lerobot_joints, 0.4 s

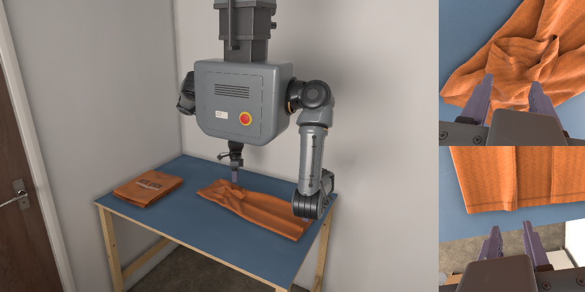R joints -28 7 -1 113 -53 -82 -33, 233 -210 92, 0 0 -100, 100 0 0, 30. L joints 56 46 -98 96 -58 -27 70, 374 251 104, 1 0 -100, -90 -43 -1, 51. Torso joints 635. Base. Camera -931 -501 892, 78 51 -37, 54 -84 -1
{"right_j1.pos": -27.6, "right_j2.pos": 7.5, "right_j3.pos": -0.8, "right_j4.pos": 113.2, "right_j5.pos": -53.1, "right_j6.pos": -82.2, "right_j7.pos": -32.8, "right_grip.pos": 32, "left_j1.pos": 55.7, "left_j2.pos": 46.4, "left_j3.pos": -97.9, "left_j4.pos": 96.4, "left_j5.pos": -58.1, "left_j6.pos": -26.8, "left_j7.pos": 69.7, "left_grip.pos": 54, "t1.pos": 635.2, "forward.pos": 0.0, "left.pos": 0.0, "turn_left.pos": 0.0}

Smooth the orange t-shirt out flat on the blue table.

{"right_j1.pos": -27.6, "right_j2.pos": 7.5, "right_j3.pos": -0.8, "right_j4.pos": 113.2, "right_j5.pos": -53.1, "right_j6.pos": -82.2, "right_j7.pos": -32.8, "right_grip.pos": 32, "left_j1.pos": 58.4, "left_j2.pos": 49.5, "left_j3.pos": -99.0, "left_j4.pos": 101.5, "left_j5.pos": -59.7, "left_j6.pos": -26.5, "left_j7.pos": 59.5, "left_grip.pos": 63, "t1.pos": 635.2, "forward.pos": 0.1, "left.pos": 0.0, "turn_left.pos": 0.0}
